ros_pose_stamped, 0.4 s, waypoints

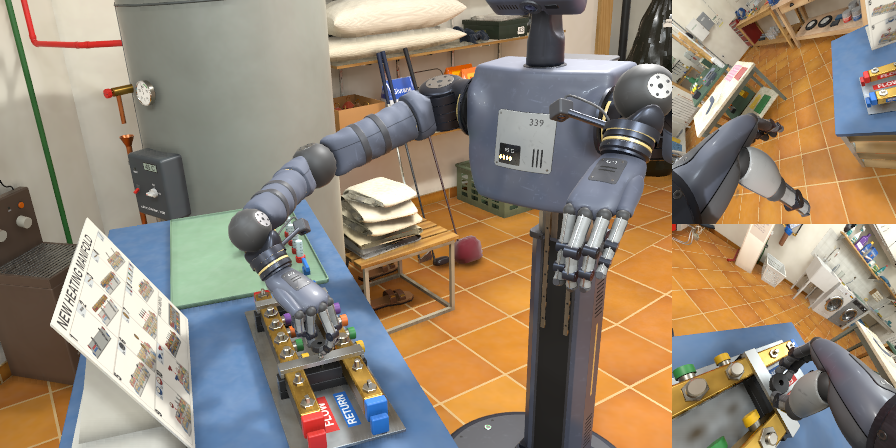R 626 -88 95, 0 10 -99, -6 99 10, 21, tips 15 28 124, 24 65 125, 6 64 125, -11 43 56, -22 42 51. L 500 300 307, 0 0 -100, -100 0 0, 96, tips 15 12 123, 21 -106 124, 4 -106 125, -13 -107 122, -28 -104 102. Base. Camera 1231 609 682, -64 -67 -38, -70 71 -8
right_pose: {position: {x: 0.6255, y: -0.0883, z: 0.0951}, orientation: {x: -0.028, y: 0.998, z: 0.050, w: 0.002}}
right_gripper: {position: 0.0214}
right_thumb: {thumb_x: 0.0149, thumb_y: 0.0283, thumb_z: 0.1240}
right_index: {index_x: 0.0237, index_y: 0.0652, index_z: 0.1250}
right_middle: {middle_x: 0.0065, middle_y: 0.0642, middle_z: 0.1251}
right_ring: {ring_x: -0.0105, ring_y: 0.0425, ring_z: 0.0561}
right_little: {little_x: -0.0219, little_y: 0.0418, little_z: 0.0510}
left_pose: {position: {x: 0.5001, y: 0.2997, z: 0.3070}, orientation: {x: -0.707, y: 0.707, z: 0.000, w: 0.000}}
left_gripper: {position: 0.0960}
left_thumb: {thumb_x: 0.0151, thumb_y: 0.0120, thumb_z: 0.1231}
left_index: {index_x: 0.0211, index_y: -0.1057, index_z: 0.1242}
left_middle: {middle_x: 0.0040, middle_y: -0.1062, middle_z: 0.1253}
left_ring: {ring_x: -0.0125, ring_y: -0.1069, ring_z: 0.1215}
left_little: {little_x: -0.0281, little_y: -0.1044, little_z: 0.1022}
base: {forward: 0.0000, left: 0.0000, turn_left: 0.000}

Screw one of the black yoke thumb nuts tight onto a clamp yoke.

right_pose: {position: {x: 0.6259, y: -0.0880, z: 0.0918}, orientation: {x: -0.028, y: 0.998, z: 0.050, w: 0.002}}
right_gripper: {position: 0.0070}
right_thumb: {thumb_x: 0.0154, thumb_y: 0.0432, thumb_z: 0.1200}
right_index: {index_x: 0.0227, index_y: 0.0584, index_z: 0.1231}
right_middle: {middle_x: 0.0062, middle_y: 0.0571, middle_z: 0.1224}
right_ring: {ring_x: -0.0107, ring_y: 0.0428, ring_z: 0.0558}
right_little: {little_x: -0.0214, little_y: 0.0417, little_z: 0.0510}
left_pose: {position: {x: 0.5002, y: 0.3000, z: 0.3069}, orientation: {x: -0.707, y: 0.707, z: 0.000, w: 0.000}}
base: {forward: 0.0001, left: 0.0000, turn_left: 0.000}
